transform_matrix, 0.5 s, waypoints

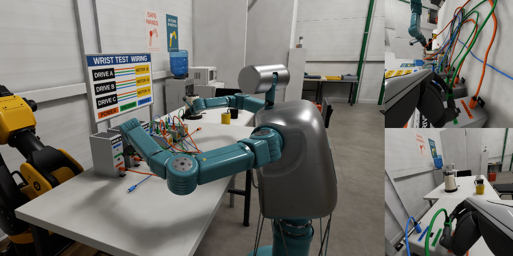R 715 -336 121, 76 0 -65, 0 -100 0, 4, tips 18 33 106, 19 59 108, 6 45 63. L 690 263 110, 65 0 -76, 0 100 0, 4, tips 18 -33 106, 20 -59 108, 6 -45 63. Base. Camera 36 1038 530, 39 -87 -30, -92 -40 -2
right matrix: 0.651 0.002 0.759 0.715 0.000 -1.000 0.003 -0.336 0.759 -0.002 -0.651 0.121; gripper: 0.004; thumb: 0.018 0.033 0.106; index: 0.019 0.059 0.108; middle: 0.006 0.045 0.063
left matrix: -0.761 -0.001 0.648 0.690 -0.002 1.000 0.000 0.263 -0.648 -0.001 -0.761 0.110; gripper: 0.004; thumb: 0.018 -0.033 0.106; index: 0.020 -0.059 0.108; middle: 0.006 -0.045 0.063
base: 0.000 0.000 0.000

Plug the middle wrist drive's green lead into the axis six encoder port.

right matrix: 0.649 0.002 0.761 0.713 0.000 -1.000 0.003 -0.335 0.761 -0.003 -0.649 0.123; gripper: 0.000; thumb: 0.018 0.040 0.102; index: 0.020 0.050 0.103
left matrix: -0.760 -0.002 0.650 0.688 -0.002 1.000 0.000 0.263 -0.650 -0.002 -0.760 0.112; gripper: 0.000; thumb: 0.018 -0.040 0.103; index: 0.021 -0.050 0.102; middle: 0.007 -0.045 0.063
base: 0.006 0.000 0.000
